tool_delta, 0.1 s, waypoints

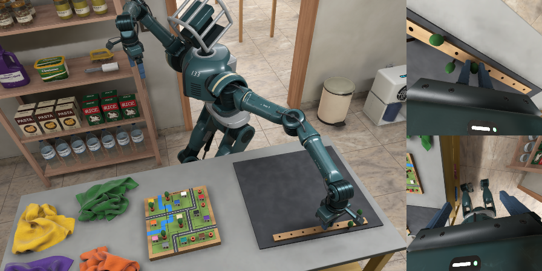R -339 685 1160, 0 100 0, -51 0 86, 110. L 380 1047 590, 0 100 0, -89 0 -46, 17. Base. Camera 1090, -5 69 72, 100 8 0

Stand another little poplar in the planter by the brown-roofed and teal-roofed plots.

R500500500 L500502470501499499483 B500500500
